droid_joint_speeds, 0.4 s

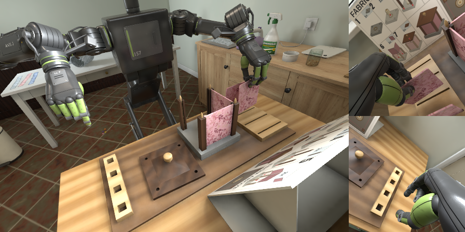R joints 113 77 -101 121 74 -71 48, 452 -318 1028, 0 0 -100, 100 -1 0, 17, tips 15 24 125, 15 69 125, 6 43 74, -10 40 66, -22 39 60. L joints 69 47 -56 108 52 -89 49, 535 214 988, 0 0 -100, -100 0 0, 0, tips 16 -41 123, 22 -55 124, 4 -54 122, -10 -40 65, -21 -39 58. Torso joints 391. Base. Camera 911 -247 1277, -75 31 -59, 46 88 -12

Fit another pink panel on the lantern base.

[0.00, 0.00, 0.00, 0.00, 0.01, -0.01, 0.00, 0.82, 0.000, 0.000, 0.000, 0.000, 0.000, 0.000, 0.000, 0.000, 0.000, 0.000, 0.000, 0.000, 0.000, 0.000, 0.000, 0.50, -0.22, 0.11, -0.14, 0.34, -0.40, -0.06, 1.00, 0.000, 0.000, 0.000, 0.000, 0.000, 0.000, 0.000, 0.000, 0.000, 0.000, 0.000, 0.000, 0.000, 0.000, 0.000, -0.002, 0.000, 0.000, 0.000]
